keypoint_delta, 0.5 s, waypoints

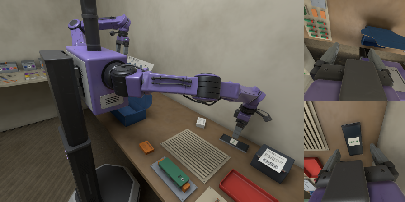R 486 479 613, 0 100 0, 68 0 74, 94. L -208 200 1077, -11 99 -9, 63 0 -78, 94. Base. Camera 563, 2 46 89, 100 -5 0

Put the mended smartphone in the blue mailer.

R500556500499500501501499499 L500500500 B500500500
